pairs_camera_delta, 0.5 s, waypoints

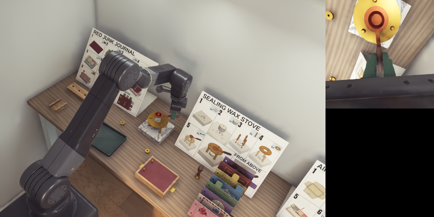R 50 33 1458, -13 67 73, 14 -72 68, 12. Base. Camera 1218, 12 -67 -73

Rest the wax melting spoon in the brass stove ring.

position x=+2 y=+9 z=+8 rotation rx=+0.0 ry=+0.2 rz=-0.1 grip=-5 | base forward=+0 left=+0 turn_left=+0.0
